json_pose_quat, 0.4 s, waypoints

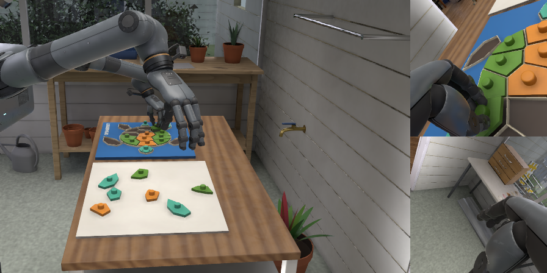R 739 -431 1230, 0 0 -100, 69 -72 0, 96, tips 17 -13 122, 29 106 123, 6 107 125, -18 107 121. L 459 690 855, 2 -1 -100, -90 44 -3, 11, tips 16 -32 123, 25 -61 125, 6 -59 125, -14 -43 57. Base. Camera 871 -1325 1560, -8 93 -35, 99 10 4
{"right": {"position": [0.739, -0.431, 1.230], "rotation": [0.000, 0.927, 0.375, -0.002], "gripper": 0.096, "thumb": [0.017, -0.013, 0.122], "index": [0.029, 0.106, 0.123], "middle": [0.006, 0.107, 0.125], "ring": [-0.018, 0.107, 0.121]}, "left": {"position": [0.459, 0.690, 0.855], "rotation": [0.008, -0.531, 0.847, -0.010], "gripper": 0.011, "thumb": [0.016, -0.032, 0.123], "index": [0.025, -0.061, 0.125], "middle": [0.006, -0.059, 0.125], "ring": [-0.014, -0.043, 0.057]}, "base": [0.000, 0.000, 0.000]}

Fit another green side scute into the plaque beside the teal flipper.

{"right": {"index": [0.029, 0.106, 0.124]}, "left": {"position": [0.459, 0.689, 0.845], "rotation": [0.009, -0.532, 0.847, -0.011], "gripper": 0.000, "thumb": [0.019, -0.049, 0.117], "index": [0.024, -0.051, 0.121], "middle": [0.006, -0.050, 0.122], "ring": [-0.013, -0.043, 0.057]}}
